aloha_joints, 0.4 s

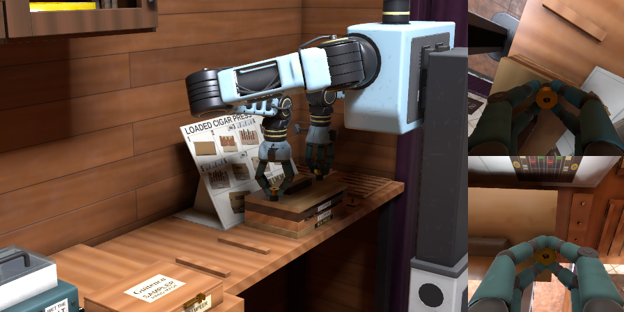R joints 64 57 -92 129 64 -81 163, 332 -170 108, 0 0 -100, 3 -100 0, 0, tips 20 -3 128, 19 7 130, -19 6 130, -19 -5 129. L joints 77 33 -103 120 -111 78 117, 333 67 110, 0 0 -100, 90 44 0, 12, tips 19 13 132, 19 -15 131, -19 -15 131, -19 15 131. Torso joints 863. Base. Camera -542 1417 617, 58 -78 -25, -80 -60 -1
[1.338, 0.581, -1.804, 2.103, -1.932, 1.368, 2.041, 0.11, 0.019, 0.013, 0.132, 0.019, -0.015, 0.131, -0.019, -0.015, 0.131, -0.019, 0.015, 0.131, 1.125, 0.990, -1.607, 2.256, 1.116, -1.417, 2.843, 0.00, 0.020, -0.003, 0.128, 0.019, 0.007, 0.130, -0.019, 0.006, 0.130, -0.019, -0.005, 0.129, 0.863, 0.000, 0.000, 0.000]

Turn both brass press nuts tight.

[1.337, 0.583, -1.805, 2.102, -1.934, 1.367, 2.040, 0.02, 0.019, 0.011, 0.132, 0.019, -0.007, 0.131, -0.019, -0.011, 0.131, -0.019, 0.007, 0.131, 1.126, 0.990, -1.605, 2.259, 1.118, -1.418, 2.844, 0.22, 0.019, -0.021, 0.131, 0.019, 0.021, 0.131, -0.019, 0.021, 0.131, -0.019, -0.022, 0.131, 0.863, 0.000, 0.000, 0.000]
